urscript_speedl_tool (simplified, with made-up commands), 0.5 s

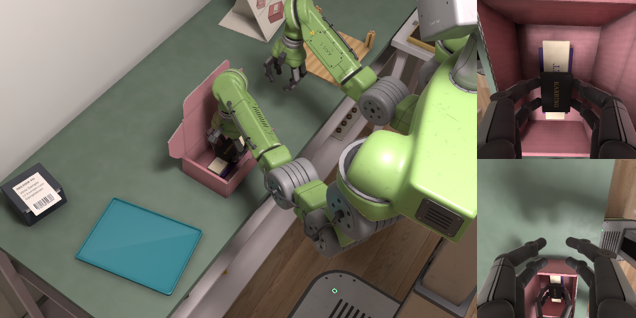R 161 1215 1206, -8 99 6, 82 10 -56, 30, tips 19 -23 146, 18 23 147, -18 23 147, -18 -23 147. L 10 1314 1025, 0 100 1, -82 0 57, 46, tips 19 30 146, 18 -31 147, -18 -31 147, -18 31 147. Base. Camera 1365, 2 80 60, 100 -3 0

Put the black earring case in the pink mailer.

right: speedl(in_tool([0.000, 0.000, 0.000, 0.00, 0.00, 0.00]), a=5)
right: rq_move(195)
right: set_thumb([0.000, 0.000, 0.000])
right: set_index([0.000, 0.000, 0.000])
right: set_middle([0.000, 0.000, 0.000])
right: set_ring([0.000, 0.000, 0.000])
left: speedl(in_tool([-0.001, 0.002, -0.087, 0.00, 0.00, 0.00]), a=5)
left: rq_move(136)
left: set_thumb([0.000, 0.013, 0.000])
left: set_index([0.000, -0.013, 0.001])
left: set_middle([0.000, -0.016, 0.001])
left: set_ring([0.000, 0.016, 0.001])
set_base([0.000, 0.000, 0.000])
